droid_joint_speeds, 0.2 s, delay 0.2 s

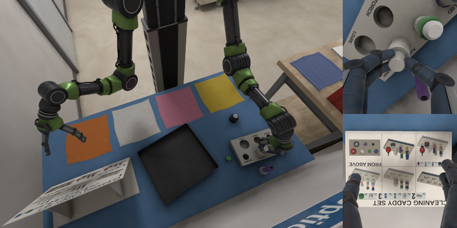R joints 64 12 116 9 -76 -145, 388 -657 1057, 55 0 -83, -8 100 -5, 126, tips 0 -75 146, 12 74 147, -12 74 147. L joints -3 35 64 -19 -67 -144, 720 211 916, -4 -5 -100, 87 49 -6, 13, tips 0 13 143, 12 -16 145, -12 -17 146. Torso joints 675. Base. Camera 765 -294 1738, -44 15 -88, 37 93 -3

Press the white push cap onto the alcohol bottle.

[-0.01, 0.00, 0.00, -0.01, 0.00, 0.00, 0.00, 0.000, 0.000, 0.000, 0.000, 0.000, 0.000, 0.000, 0.000, 0.000, 0.00, 0.01, -0.06, -0.01, 0.04, 0.02, 1.00, 0.000, 0.000, 0.000, 0.000, 0.000, 0.000, 0.000, 0.000, 0.000, -0.001, 0.000, 0.000, 0.00]
